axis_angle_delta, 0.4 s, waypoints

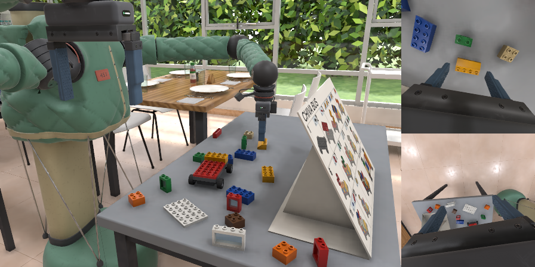R 598 -699 1065, 0 0 -100, -100 3 0, 107. L 757 -16 790, 0 0 -100, -8 100 0, 82. Base. Camera 874 -1083 1154, -29 90 -32, 95 30 -2

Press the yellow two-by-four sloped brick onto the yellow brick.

right position: 0.0 0.0 0.0
left position: 0.2 0.2 -3.1
base: 0.0 0.0 0.0
